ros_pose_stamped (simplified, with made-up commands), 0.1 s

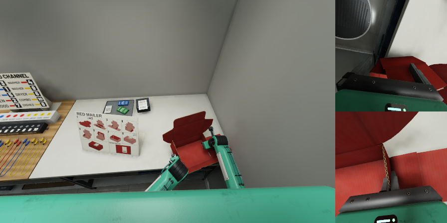R 514 -290 17, 35 10 -93, 29 -96 1, 3. L 347 -58 85, 34 -3 -94, 92 23 32, 109. Base. Head -2 49. Camera 126 -1 852, 65 -2 -76, -3 -100 0
right_pose: {position: {x: 0.5137, y: -0.2901, z: 0.0174}, orientation: {x: -0.972, y: -0.143, z: -0.184, w: 0.024}}
right_gripper: {position: 0.0025}
left_pose: {position: {x: 0.3469, y: -0.0581, z: 0.0846}, orientation: {x: 0.613, y: 0.771, z: 0.095, w: 0.144}}
left_gripper: {position: 0.1090}
base: {forward: 0.0000, left: 0.0000, turn_left: 0.000}
head: {pan: -0.027, tilt: 0.860}

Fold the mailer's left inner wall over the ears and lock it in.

right_pose: {position: {x: 0.5121, y: -0.2890, z: 0.0021}, orientation: {x: -0.973, y: -0.143, z: -0.180, w: 0.025}}
right_gripper: {position: 0.0000}
left_pose: {position: {x: 0.3421, y: -0.0699, z: 0.0840}, orientation: {x: 0.598, y: 0.779, z: 0.118, w: 0.145}}
base: {forward: 0.0000, left: -0.0002, turn_left: 0.000}
head: {pan: -0.025, tilt: 0.860}
